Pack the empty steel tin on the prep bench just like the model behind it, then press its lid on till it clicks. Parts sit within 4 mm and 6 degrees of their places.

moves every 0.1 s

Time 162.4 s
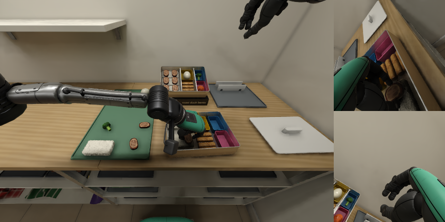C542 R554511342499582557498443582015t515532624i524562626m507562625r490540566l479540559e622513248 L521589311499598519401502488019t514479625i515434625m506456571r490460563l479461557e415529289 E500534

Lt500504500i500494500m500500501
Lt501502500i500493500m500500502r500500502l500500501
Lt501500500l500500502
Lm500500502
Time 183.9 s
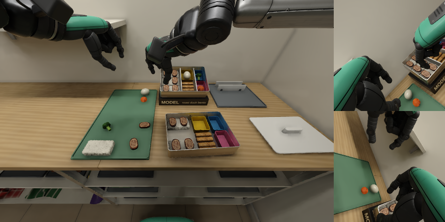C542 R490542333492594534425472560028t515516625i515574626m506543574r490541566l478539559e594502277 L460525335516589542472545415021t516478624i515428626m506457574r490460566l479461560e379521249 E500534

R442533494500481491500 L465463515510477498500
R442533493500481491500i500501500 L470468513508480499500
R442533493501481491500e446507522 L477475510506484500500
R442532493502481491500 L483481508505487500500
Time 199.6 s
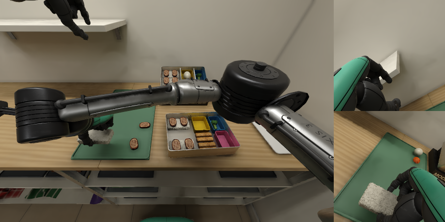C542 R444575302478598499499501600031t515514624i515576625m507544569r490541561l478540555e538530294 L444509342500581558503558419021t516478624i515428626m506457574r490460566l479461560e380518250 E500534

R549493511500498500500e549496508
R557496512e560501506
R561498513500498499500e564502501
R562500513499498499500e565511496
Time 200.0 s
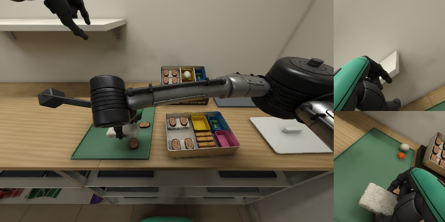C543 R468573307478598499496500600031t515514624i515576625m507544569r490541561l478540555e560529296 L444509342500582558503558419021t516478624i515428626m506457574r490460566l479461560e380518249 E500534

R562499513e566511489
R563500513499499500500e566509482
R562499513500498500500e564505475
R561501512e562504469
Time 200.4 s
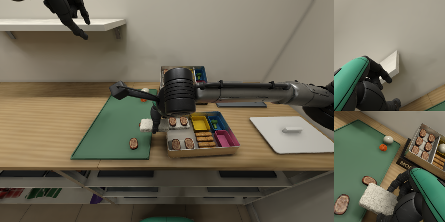C543 R493573312478597498494500600031t515514624i515576625m507544569r490541561l478540555e588533290 L444509342500582558503558418021t516478624i515428626m506457574r490460566l479461560e380518249 E500534

R556502511500498499500e554503466
R549505510e544504467
R537509508
R525512506
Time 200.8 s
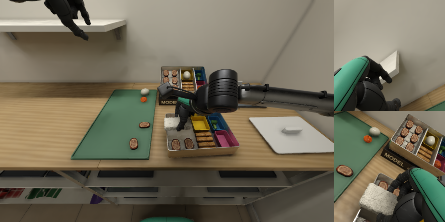C542 R511576317478598498493500600030t515515624i515576625m507544569r490541561l478540555e607535277 L444509342500582558503558419021t516478624i515428626m506457574r490460566l479461560e380518250 E500534

R513511503t499504500
R505506501
hold
hold
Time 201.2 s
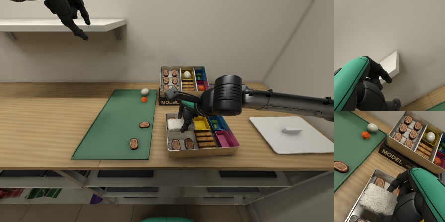C543 R513579317479598498492501600030t514515624i515576625m507544569r490541561l478540555e610537274 L444509342500582558503558419021t516478624i515428626m506457574r490460566l479461560e380518250 E500534

R500502499501499500500
R501507499502499501500
R501516499
R500523499
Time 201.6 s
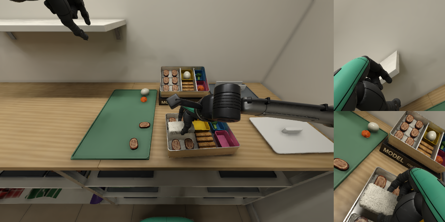C542 R514583317478597499492499600030t514515624i515576625m507544569r490541561l478540555e610538273 L444509342500582558503558419021t516478624i515428626m506457574r490460566l479461560e380518250 E500534

R499522499
R500517500t501503500i500497500
R500509500t500501500i500499500
Rt500499500i500501500
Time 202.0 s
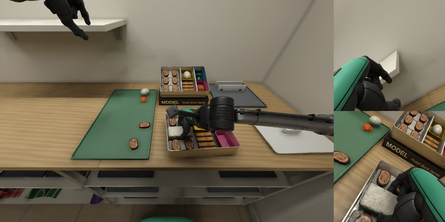C543 R513589317478597499492499600031t514514624i515576625m507544569r490541561l478540555e610542273 L444509342500582558503558419021t516478624i515428626m506457574r490460566l479461560e380518249 E500534

Rt500499500i500501500
Rt500498500i500502500
Rt500495500i500507500m500500502r500500502l500500501
Rt500496500m500500504r500499503l500500502
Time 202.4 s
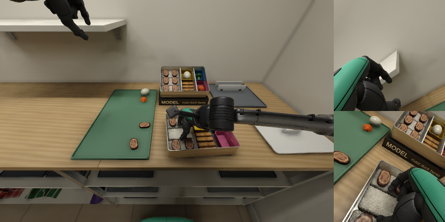C543 R513589317478597499492499600036t514511624i515581625m507544570r490541562l478540556e610542273 L444509342500582558503558419021t516478624i515428626m506457574r490460566l479461560e380518250 E500534

Rm500499504
Rt501499500m500500503r500499503l500500502
Rm500500502r500500502
Rr500500502
Rl500499501
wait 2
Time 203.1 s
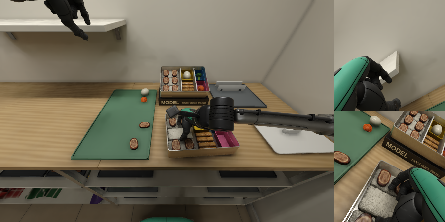C543 R513589317478597499492499600039t515509624i515583625m506544574r490540566l478539559e610542273 L444509342500582558503558419021t516478624i515428626m506457574r490460566l479461560e380518250 E500534

R500492500l501500501
R500484500e500490501
R500476500499500500500
R499473499t500499500i500502500
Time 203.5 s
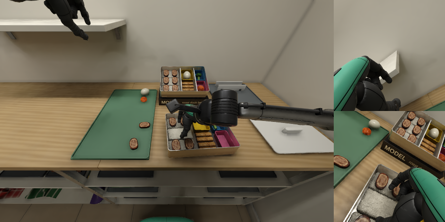C543 R513584317478597499492499600039t515509624i515583625m506544574r490540566l479539560e610539273 L444509342500582558503558419021t516478624i515428626m506457574r490460566l479461560e380518250 E500534

R493476498499498498500
R484482496500496497500
R471489494500495496500
R460494492500494495500e462492531
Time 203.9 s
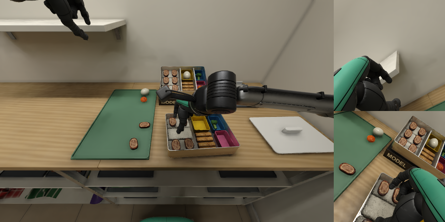C542 R507576315481598498487500599041t515509624i515585625m506544574r490540566l479539560e605535279 L444509342499582558503558419021t516478624i515428626m506457574r490460566l479461560e380518250 E500534

R450498489501493494500e453490534
R445500488502492493500e445491533
R444501487502492493500e441492528
R446501488502492494500e442494522
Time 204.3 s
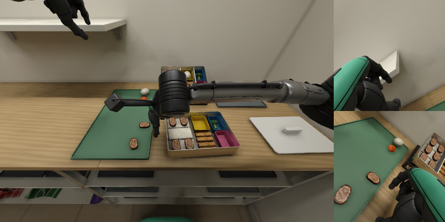C543 R486576310491600498477500597041t515509624i515585625m506544574r490540566l479539560e583531292 L444509342499582558503558418021t516478624i515428626m506457574r490460566l479461560e380518250 E500534

R452502489502493495500e448495515
R461505490501494495500e456496509
R473507494501495497500
R483510496501496498500
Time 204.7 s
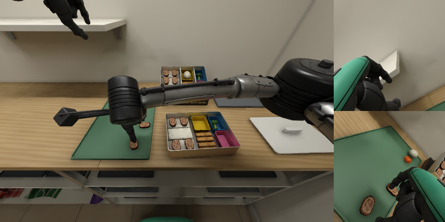C543 R470578307498600499468500595041t515509624i515585625m506544574r490540566l479539560e565530296 L444509342500581558503558419020t516478624i515428626m506457574r490460566l479461560e380518249 E500534

R493508497
R498503499
hold
hold
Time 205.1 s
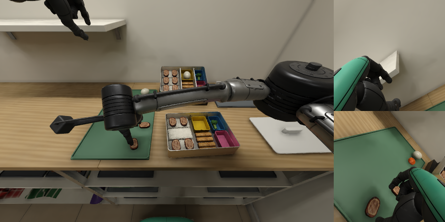C543 R468580306499600499466500594041t515509624i515585625m506544574r490540566l479539560e562531296 L444509342500582558503558419020t516478624i515428626m506457574r490460566l479461560e380518250 E500534

R500508499
R500517499501500500500
R500527499
R500530500501500501500
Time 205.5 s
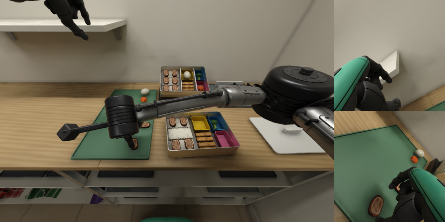C542 R468586306499600500466500594041t515509624i515585625m506544574r490540566l479539560e562534297 L444509342500582558503558419020t516478624i515428626m506457574r490460566l479461560e380518250 E500534

R500526500
R501518500
R500509500
hold
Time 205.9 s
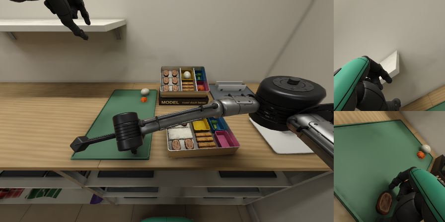C543 R468595306498600500466499594041t515509624i515585625m506544574r490540566l479539560e562538297 L444509342500582558503558419020t516478624i515428626m506457574r490460566l479461560e380518250 E500534

hold
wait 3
R500500499t500503500i500497500
Rt500505500i500494500
hold
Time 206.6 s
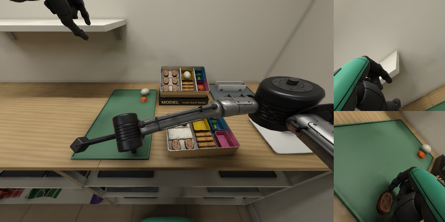C542 R468595306498600501466499594036t515512624i515581625m506544574r490540566l479539560e562538297 L444509342500582558503558419020t516478624i515428626m506457574r490460566l479461560e380518250 E500534

R500500500t500504500i500495500
Rt500503500i500495500
Rt500503500i500495500
Rt500504500i500495500
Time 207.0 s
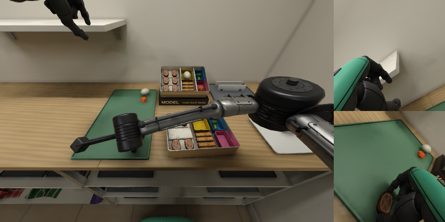C542 R468595306498600500466499594031t515514625i515576625m507544574r490540566l479539560e562538297 L444509342500582558503558419020t516478624i515428626m506457574r490460566l479461560e380518250 E500534

Rt500501500i500499500
Ri500499500m500500499r500500499l500500499
Rt500501500m500500498r500500498l500500498
Rt500503500i500498500
hold
Rm500500499r500500499
R500499500e499496500
R500494500i501497500
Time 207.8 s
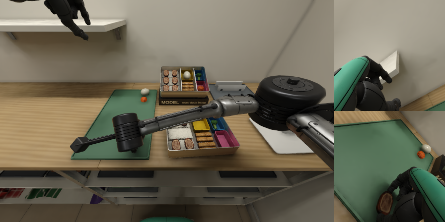C542 R468595306498600501466499594030t515515625i515576626m507544571r490540564l479539558e562538297 L444509342500582558503558419020t516478624i515428626m506457574r490460566l479461560e380518250 E500534

R500488500
R500480500
R500474500499501500500
R500472500
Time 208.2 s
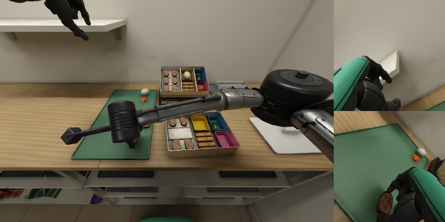C542 R468586306498600500467499594030t515515625i515576626m507544571r490540564l479539558e562535297 L444509342500582558503558419020t516478624i515428626m506457574r490460566l479461560e380518250 E500534

R502475500
R509479502499501499500e508488499
R519484505499504500500e517490498
R533490509500506500500e528493495
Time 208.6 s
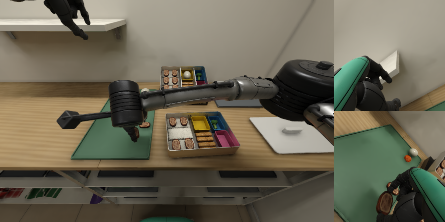C543 R473578307498600499470500596030t515515625i515576626m507544571r490540564l479539558e566530296 L444509342500582558503558419020t516478624i515428626m506457574r490460566l479461560e380518250 E500534

R545495511500508500500
R554498513500509500500
R558501514500509500500
R553501514500509500500
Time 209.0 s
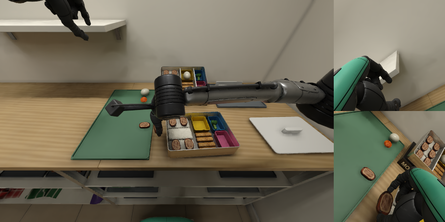C542 R495578313498600500482500598030t515515625i515576626m507544571r490540564l479539558e584531291 L444509342500582558503558419020t516478624i515428626m506457574r490460566l479461560e380518250 E500534

R545503512500508499500e537500482
R532507508500506499500
R521510505500504499500
R510507503
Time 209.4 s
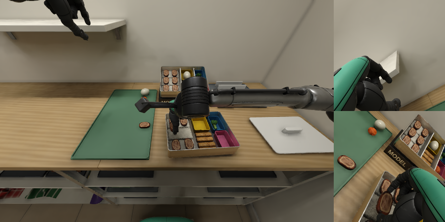C542 R507581316498600500490500600030t515515625i515576626m507544571r490540564l479539558e596532285 L444509342500582558503558419020t516478624i515428626m506457574r490460566l479461560e380518250 E500534

hold
hold
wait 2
R499503499
R498507499501500500500
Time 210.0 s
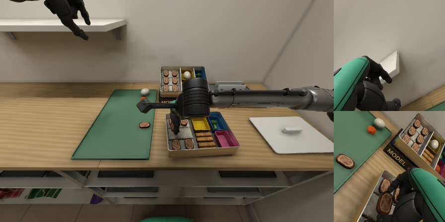C542 R507581317499600500490500600030t515515625i515576626m507544571r490540564l479539558e596533285 L444509342500582558503558419020t516478624i515428626m506457574r490460566l479461560e380518250 E500534

R498510499
R499511499
R500510500
R501507500t501502500i500498500
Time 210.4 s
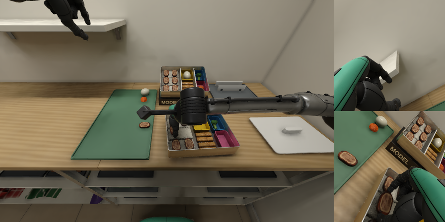C543 R507586316499600501490499600030t515515625i515576626m507544571r490540564l479539558e596535285 L444509342500582558503558419020t516478624i515428626m506457574r490460566l479461560e380518250 E500534

R501504500t500501500i500499500
Rt500499500i500501500
Rt500498500i500501500
Rt500498500i500502500
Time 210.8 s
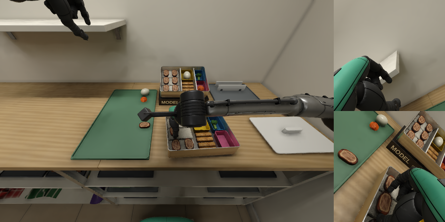C542 R507587316498600501490499600031t515514625i515577626m507544571r490540564l479539558e596535285 L444509342500582558503558419020t516478624i515428626m506457574r490460566l479461560e380518250 E500534

Rt500497500i500505500m500500501r500500501l500500501
Rt500499500m500500502
Rr500500502
Rm500500502l500500501
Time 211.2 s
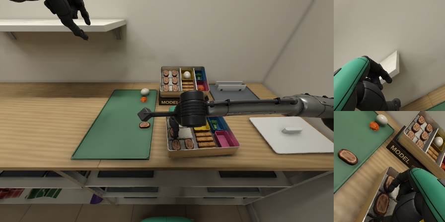C543 R507587316499600501490499600036t515512625i515581626m507544574r490540566l479539559e596535285 L444509342500582558503558419020t516478624i515428626m506457574r490460566l479461560e380518250 E500534

hold
hold
R500494500
R500488500499500500500
R500483500
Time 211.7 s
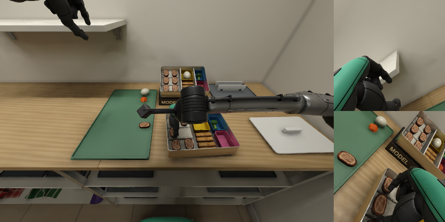C543 R507584316499600500490500600036t515512625i515581626m507544574r490540566l478539559e596534285 L444509342500582558503558419020t516478624i515428626m506457574r490460566l479461560e380518250 E500534

R499481500499499500500t500497500i500503500
R497484501499495500500t500496500i500504500e501490499
R494488502500489500500
R490493504500483500500
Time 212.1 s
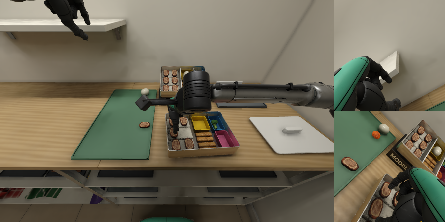C543 R505578317499600500480500598041t515509625i515585626m507544574r490540566l478539559e597531285 L444509342500582558503558419020t516478624i515428626m506457574r490460566l479461560e380518250 E500534

R485494507500478500500
R481497509500474500500
R478498509500472500500
R477499509500471501500
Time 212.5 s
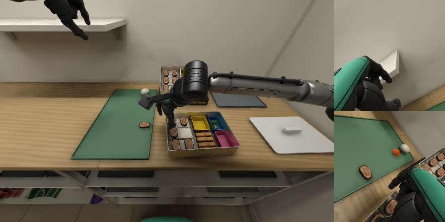C543 R497577320500600499446500584041t515508625i515585626m507544574r490540566l478539559e596532285 L444509342500582558503558419020t516478624i515428626m506457574r490460566l479461560e380518250 E500534

R477500509500471501500e492502505
R478501510500471501500
R478500510500471500500
R478500509500471500500
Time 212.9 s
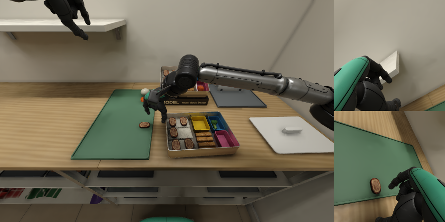C543 R488577324500600499417501555041t515508625i515585626m507544574r490540566l478539559e591534288 L444509342500582558503558419020t516478624i515428626m506457574r490460566l479461560e380518250 E500534

R477500509500470501500
R477501509500470501500
R479501509500472501500
R481502508500475500500
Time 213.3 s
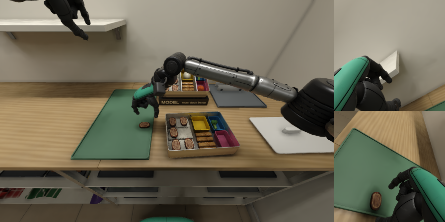C543 R479577328499600498402500518041t515508625i515585626m507544574r490540566l478539559e581538293 L444509342499582558503558419020t516478624i515428626m506457574r490460566l479461560e380518250 E500534

R484504506501478500500
R489506504501483500500e481505505
R494506503500488501500e488503503
R498504501500493500500
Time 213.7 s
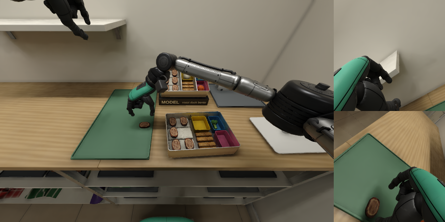C543 R474579330499600498400499495041t515508625i515585626m507544574r490540566l478539559e572540295 L444509342500582558503558419020t516478624i515428626m506457574r490460566l479461560e380518250 E500534

hold
hold
hold
R504506500501500502500
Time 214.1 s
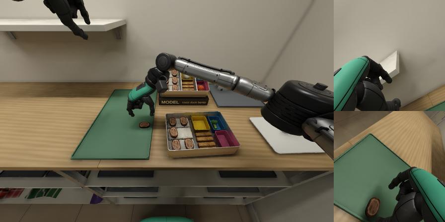C543 R474579330499600498400499494041t515508625i515585626m507544574r490540566l478539559e572540295 L444509342500582558503558419020t516478624i515428626m506457574r490460566l479461560e380518250 E500534

R507512500
R506518500500500502500
R502520500
R500522500
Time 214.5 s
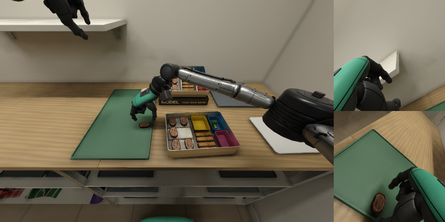C543 R476587330497600499400497494041t515508625i515585626m507544574r490540566l478539559e574544294 L444509342500582558503558419020t516478624i515428626m506457574r490460566l479461560e380518250 E500534

R500520500
R500516500
R501511500
R502506499
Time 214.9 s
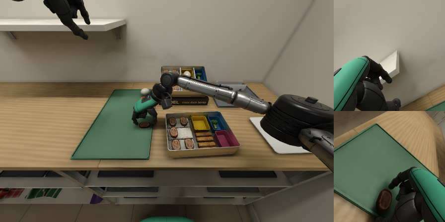C543 R476593330497600499400497494041t515508625i515585626m507544574r490540566l478539559e574548293 L444509342500582558503558419020t516478624i515428626m506457574r490460566l479461560e380518249 E500534

R502501500
R503499500
R504499500
R504500500
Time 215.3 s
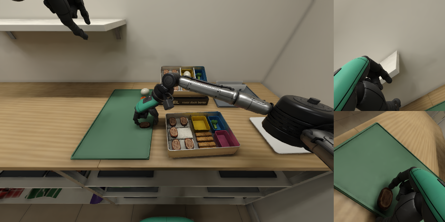C543 R478593330497600499400497494041t515508625i515585626m507544574r490540566l478539559e575548293 L444509342500582558503558419020t516478624i515428626m506457574r490460566l479461560e380518250 E500534

hold
R499502500
R496504499
hold
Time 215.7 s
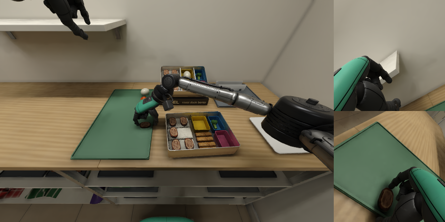C543 R477594330497600499400497494041t515508625i515586626m507544574r490540566l478539559e575549293 L444509342500582558503558419020t516478624i515428626m506457574r490460566l479461560e380518250 E500534

R498501500
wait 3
R500500499t500502500i500499500
Rt500505500i500497500
hold
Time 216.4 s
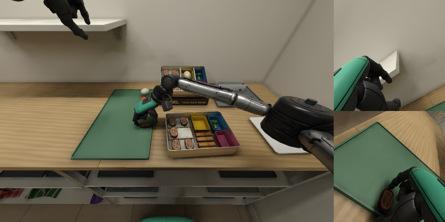C543 R477595330497600499400497494039t515510625i515585626m507544574r490540566l478539559e575549293 L444509342500582558503558419020t516478624i515428626m506457574r490460566l479461560e380518250 E500534

R500500500i500496500
Rt500503500i500496500
R500500500i500496500
Rt500498500i500495500
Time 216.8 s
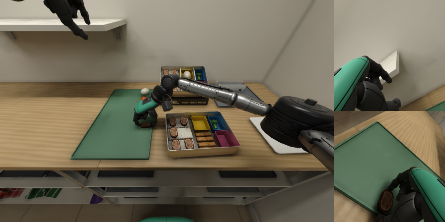C543 R477595330497600499400497494034t515513625i515580626m507544574r490540566l478539559e575549293 L444509342500582558503558419020t516478624i515428626m506457574r490460566l479461560e380518250 E500534

Ri500495500
Rt500502500i500498500
Rm500500499r500500499l500500499
Rm500500498r500500498
Ri500498499
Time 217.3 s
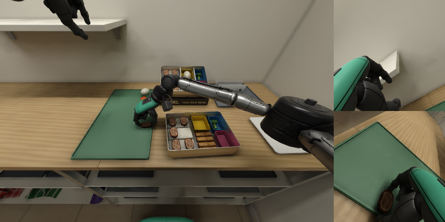C543 R477595330497600499400497494033t515513625i515579626m507544573r490540565l478539559e575549293 L444509342500582558503558419020t516478624i515428626m506457574r490460566l479461560e380518250 E500534

Ri500497499m500500498l501500499
hold
hold
Ri500498500
R500497500
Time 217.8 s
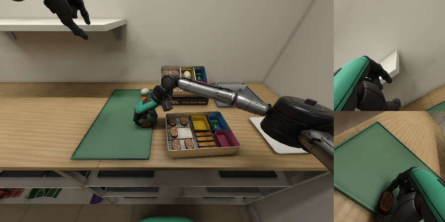C543 R477595330497600499400497494033t515513625i515578625m507544571r490540564l479539558e575549293 L444509342500582558503558419020t516478624i515428626m506457574r490460566l479461560e380518250 E500534

R500492500
R500492500500500499500t500502499
Rt500502499i500498500
Rt500502500i500498500
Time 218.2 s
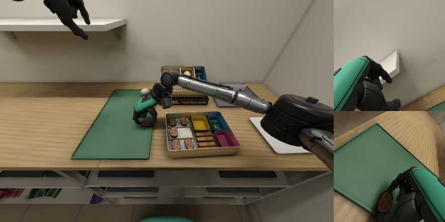C543 R477592330498600499400498494030t515515624i515577625m507544571r490540564l479539558e574548293 L444509342500582558503558419020t516478624i515428626m506457574r490460566l479461560e380518250 E500534

hold
Ri500497500
Rt500501500
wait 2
R500494500
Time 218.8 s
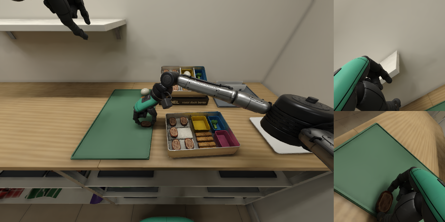C543 R477592330498600499400498494028t515517624i515576625m507544571r490540564l479539558e574548294 L444509342500582558503558419020t516478624i515428626m506457574r490460566l479461560e380518250 E500534

R500488500
R500480500t499501500i500497500
R500476499500500499500t499502500i500498500
R500474499t500502500i500498500
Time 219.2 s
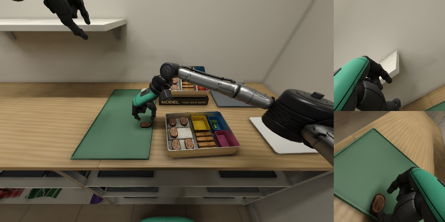C543 R477584330499600499400499494025t515518624i515573625m507544571r490540564l479539558e574545294 L444509342500582558503558419020t516478624i515428626m506457574r490460566l479461560e380518250 E500534

R499477500t500498500i500504500m500500503r500500502l500500502
R498486501500503500500t500492500i500510500m500500502
R497494502500506500500t500490500i500512500m500500502
R498499502499507500500
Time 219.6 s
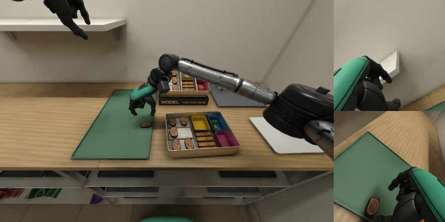C543 R476579330499600499400499499038t515511624i515583625m507544574r490540566l479539560e574542294 L444509342500582558503558419020t516478624i515428626m506457574r490460566l479461560e380518250 E500534

R498500501500506500500
R499500501
R499500500500501500500
hold
hold
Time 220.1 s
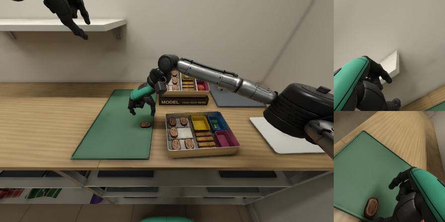C543 R475579331499600499400499504041t515509624i515585625m507544574r490540566l479539560e574542294 L444509342500582558503558419020t516478624i515428626m506457574r490460566l479461560e380518250 E500534

R502502499500498500500
R503505498500496501500
R504508498500495501500e503503499
R503510498500494501500
